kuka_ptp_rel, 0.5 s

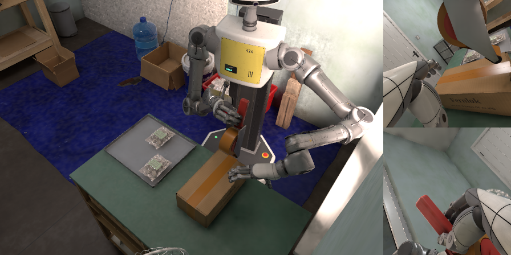R joints 20 1 -46 126 -19 -34 92, 498 144 1147, 24 97 -2, 83 -19 53, 18, tips 15 29 134, 26 65 136, 7 61 135, -11 55 130. L joints 39 68 -34 109 104 -50 -32, 628 259 946, 11 -27 -96, -40 87 -29, 104, tips 6 33 122, 27 -143 114, 6 -141 114, -11 -140 111. Torso joints 698. Base. Camera 1318 389 2003, -59 -33 -73, -47 88 -3

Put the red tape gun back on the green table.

R: PTP_REL {A1 15.30, A2 5.14, A3 7.10, A4 -11.64, A5 13.43, A6 -7.48, A7 4.79}
R: GRIP(3.2)
L: PTP_REL {A1 6.94, A2 -1.12, A3 -2.41, A4 -8.38, A5 -1.62, A6 -7.10, A7 1.34}
L: SET_index({index_x -1.0, index_y 1.4, index_z -0.5})
